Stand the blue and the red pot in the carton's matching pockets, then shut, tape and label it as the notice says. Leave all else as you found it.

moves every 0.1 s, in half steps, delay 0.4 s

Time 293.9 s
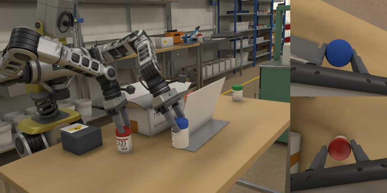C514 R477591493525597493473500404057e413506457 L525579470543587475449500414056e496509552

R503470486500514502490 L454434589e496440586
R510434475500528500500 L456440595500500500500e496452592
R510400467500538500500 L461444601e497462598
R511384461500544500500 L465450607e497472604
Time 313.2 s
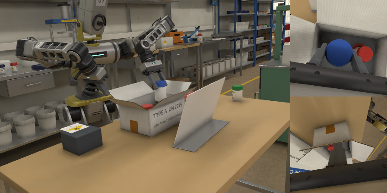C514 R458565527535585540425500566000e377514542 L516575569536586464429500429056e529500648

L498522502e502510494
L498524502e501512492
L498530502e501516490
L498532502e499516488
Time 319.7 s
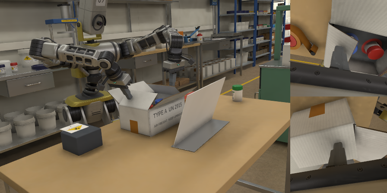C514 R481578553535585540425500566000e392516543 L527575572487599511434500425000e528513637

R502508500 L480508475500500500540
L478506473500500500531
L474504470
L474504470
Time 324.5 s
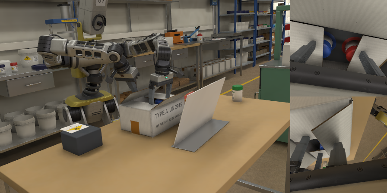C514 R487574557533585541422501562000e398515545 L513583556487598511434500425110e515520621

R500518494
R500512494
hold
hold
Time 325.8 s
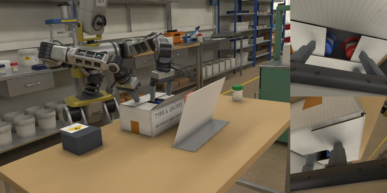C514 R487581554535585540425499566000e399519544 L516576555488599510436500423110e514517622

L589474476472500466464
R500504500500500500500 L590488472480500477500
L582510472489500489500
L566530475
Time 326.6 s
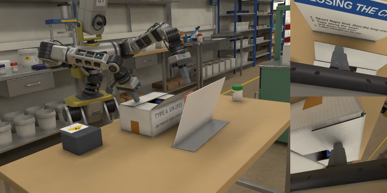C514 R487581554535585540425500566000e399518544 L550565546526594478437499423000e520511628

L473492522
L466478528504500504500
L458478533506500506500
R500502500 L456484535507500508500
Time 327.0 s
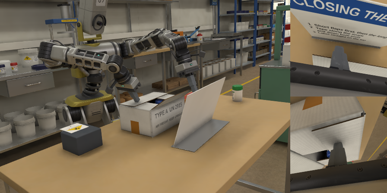C514 R487581554535585540425500566000e399518544 L551573547526594478437500423000e521514629

L452490537507500508500
L453496539509500507500e506472526
L452502537509500507500
L454506535506500506500
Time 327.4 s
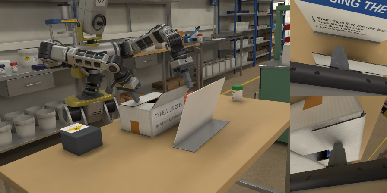C514 R487581554535585540425500566000e399518544 L544566552525595479437499422000e524507635

L456512535504500506500
L458516535504500506500
L462522531507500508500
L464530529507500508500
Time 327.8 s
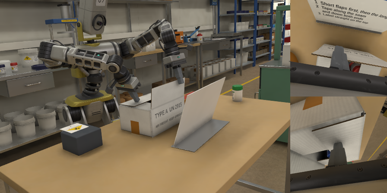C514 R487581554535585540425500566000e399518544 L535565560521596483437500422000e525502640

L470538524506500506500
L473542522504500506500
L479542517
L485540513504502504500
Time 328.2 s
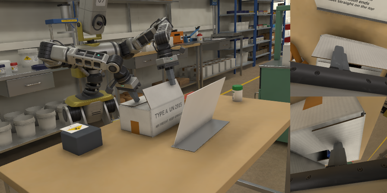C514 R487581554535585540425500566000e399518544 L528568565517598486437500422000e527501644

L491534509
L492532507502500502500
L494524504
R498502500 L498514502
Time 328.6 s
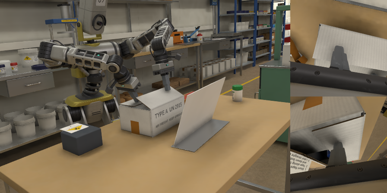C514 R487581554535585540425500566000e399518544 L523576569514598488437500422000e528503644

R496498500 L502500500
R492490499 L508486497
R484476497 L514462493
R476464494 L519444491
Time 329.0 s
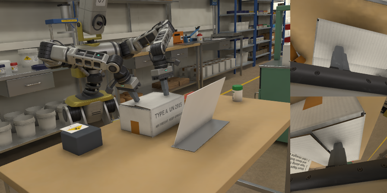C514 R487581554535585540425500566000e399518544 L521581570514598489437500422000e529505644

R471452490 L522426492e491472509
R469444486 L520420497e489468511
R471436484 L514430499
R475438482 L510452501
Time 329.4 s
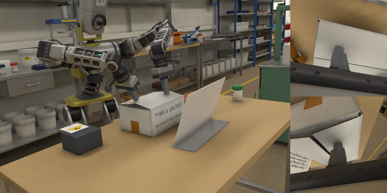C514 R485577554535585540425500566000e395516544 L523575569513599489437500422000e528503644

R481452485 L506476502
R487468491
R494484496
hold
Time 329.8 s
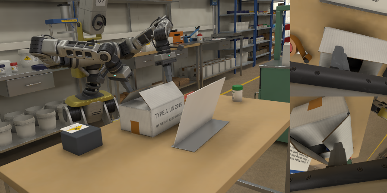C514 R479565551535585540425500566000e389511544 L526561569513599489437500422000e527497646

hold
hold
hold
hold
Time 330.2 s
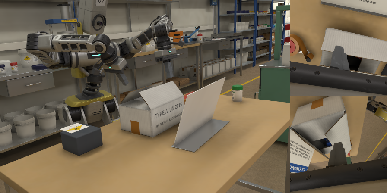C514 R477559549535585540425500566000e388509544 L527559569513598489437500422000e527497647

R502502498
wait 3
L505502516496494504540
L512504533493484509540
L526508562487472515540
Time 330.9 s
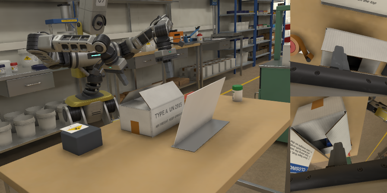C514 R477559549535585540425500566000e388509544 L527559569513598489437500422000e527497647

L534510584483462521522
L537514598482456527500
L537518602482454531500
L537524602482454535500e528570640
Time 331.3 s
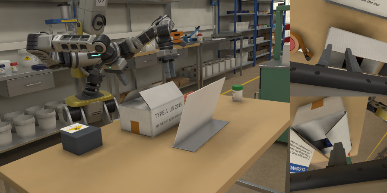C514 R477559549535585540425500566000e388509544 L530560576509598485446492416043e531498656

Re500492504 L537526602485454537500e515582635
L539528602487454539500
L537530600489456539500
L537534600491458541500
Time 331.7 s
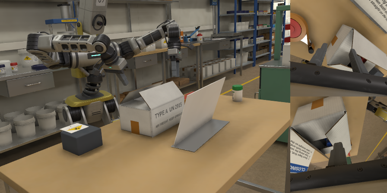C514 R477559549535585540425500566000e388509544 L537564597495596472480471406055e539508685

L539538598493460543500
L537542598495460544500
L535546594497462546500
L534552592499462546500
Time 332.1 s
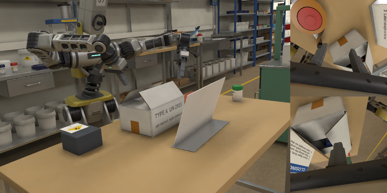C514 R477559549535585540425500566000e388508545 L545570618479589459521463410055e536526710

L534558588501464546500
L532562582503468546500
L529562572505472544500e498490504
L522550555504478534500e506482496
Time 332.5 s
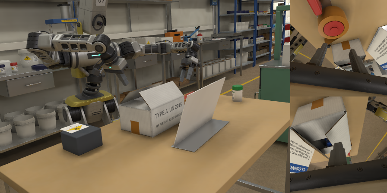C514 R477559549535585540425500566000e388508545 L554581641463576446560476424055e528538724

L514534535504486522500e506488494
L505516516503492510500e506494496
L502506504
hold
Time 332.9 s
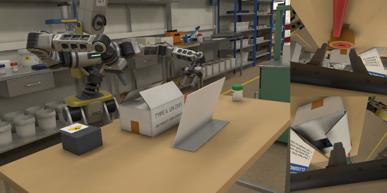C514 R477559549535585540425500566000e388508545 L559593655453565440578497437055e526538726

L500500500
R500500500498502500540
R498502506496506496540 L498508498
R493502515492512495540 L494518494
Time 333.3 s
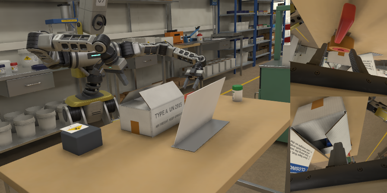C514 R477559549535585540425500566000e388508545 L560594656453564439579500439055e527537725

R486502525485522491540 L489532489
R481500537481530487540 L487542485
R479500548483532485540 L487546485
R480500554487530487530 L487544485
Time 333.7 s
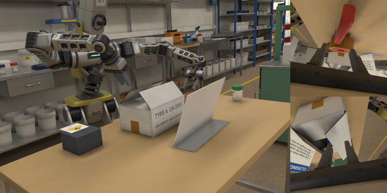C514 R476560551539586534429505570054e385507545 L559597655453564440579500439055e527537725

R482502557491528489500 L489536487
R486502559495526488500 L493528492
R492502561497522490500e500448534 L496518494
R498502560501520492500e512460527 L498512496500500500500
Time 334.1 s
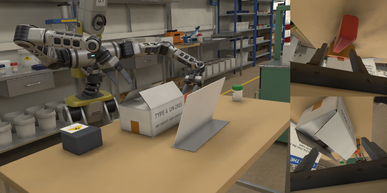C514 R472560559552584515446519582110e373498549 L556605652453564440579500439055e529536722

R508502560503520492500e523476516
R520502557505520492500e534490506 L500502500500500500460
R534502552507518489500e548496503 L500500500500500500460
R543502545509516489500 L500498500500500500460
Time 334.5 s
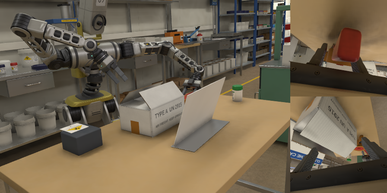C514 R470560573561580503463525590110e373487555 L555610651453564440579500438055e531536720

R553502536509514489500
R558502526511514489500
R563502518513512489500 L502494500
R565500512513510487500e551528490 L502488500
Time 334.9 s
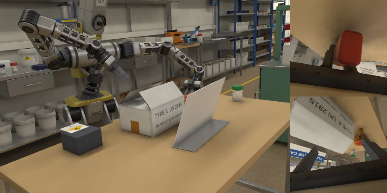C514 R476561583565576499475523594110e382486557 L555610651453564440579500438021e531536720

R567500505515508487500e545532489 L500476500
R564500502517506485500e537540485 L498462498e491494513
R564498498519504483500 L500448496e487494515
R560498498519502483500 L502432494
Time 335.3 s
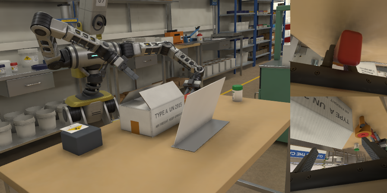C514 R490561587571570499485516598110e394490555 L555609651453565440579500438022e531536720

R544498497515500487500 L509412483
R528498498511500489500 L510404475
L511396463
R504498498 L511394453
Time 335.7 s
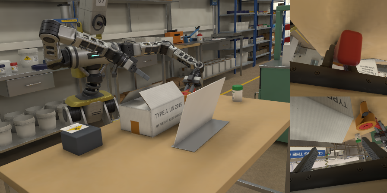C514 R505561588579561507489503599110e402500552 L556597650453566441579500438022e528535724

L506394443
L502396440
L495400434496502498500
L491406428493504492500
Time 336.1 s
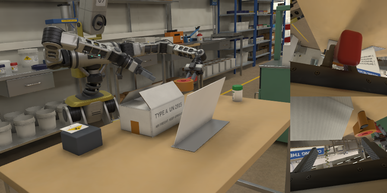C514 R507560587581557509490500599110e403504550 L558576642453566441579500439022e529534723

L485412423491506487500
L480416417487510479500
L476422413486514471500e519472453
L472428412486516465500e517464451
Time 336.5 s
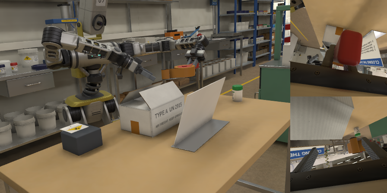C514 R507560587581557509490500599110e403504550 L557558630454566441578498437022e534531715

L470434410485516463500
L466440408485518461500
L461444406487518461500
L457448405489518461500
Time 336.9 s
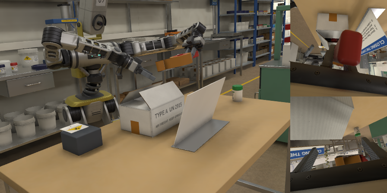C514 R507560587581557509490500599110e403504550 L553541612464571440569477432022e539525704

L453454405491518459500
L451458405491518459500
L447464405493518460500
L445468404495520460500
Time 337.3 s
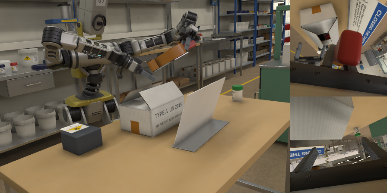C514 R507560587581557509490500599110e403504550 L545530592478576439549454426022e541517690

L441474406499520460500e472450412
L440478408501520460500e462450410
L436480408501518460500e454456409
L434486410503520460500e445462408
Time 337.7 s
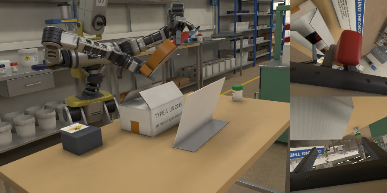C514 R507560587581557509490500599110e403504550 L532522568496579439518441422022e539507672

L430492413505520460500
L428498417505520460500
L424504421507520461500
L421510427509520463500
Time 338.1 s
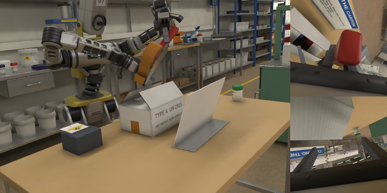C514 R507560587581557509490500599110e403504550 L520519551510580441492442419022e529497651

L416520438511520463500
L414530452513520463500
L416540476514520465500
L423544495514518469500
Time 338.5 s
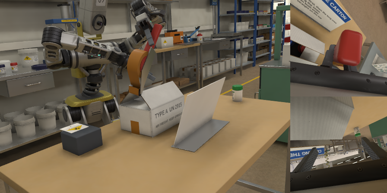C514 R507560587581557509490500599110e403504550 L502521532527579445461457419022e512493632

R500500502 L442536506510514477500
L462524507507510485500
L482512505
hold
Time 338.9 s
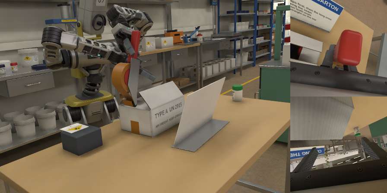C514 R507560587581557509490500599110e403504550 L485530528540576449441478422022e496493621

L500498502
hold
hold
hold
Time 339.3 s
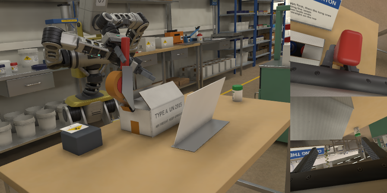C514 R507560587581557509490500599110e403504550 L482533529542576449438483423022e493493620

L500496500
R500498502
L498496500
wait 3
R507500489
R514500477
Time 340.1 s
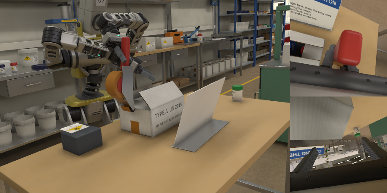C514 R507560587581557509490500599110e403504550 L482532529541576449438483423022e493493620

R525500460e509484511
R533504450e517480517
R531514454
R524526466
R513542481
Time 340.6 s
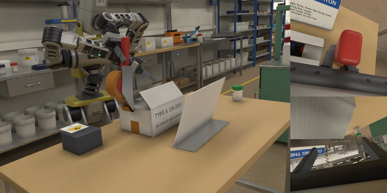C514 R509560584581558509489500599110e404503551 L482532528541576449438483423022e493493620

R503550492
R500554500
R498554502
R498550500
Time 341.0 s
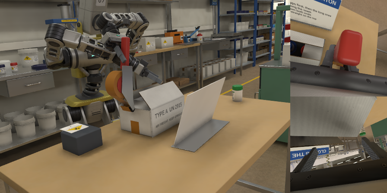C514 R515564576581557509489500599110e407505552 L482532529541576449438483423022e493493620

R498546500e506538494
R498538502
R498532502
R498524500
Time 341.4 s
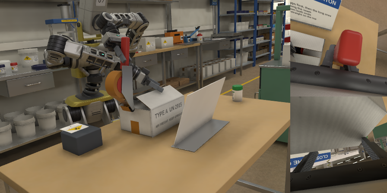C514 R515574575582557509489500599110e408517548 L481532529541576449438483423022e493493620

R498522500
hold
hold
hold
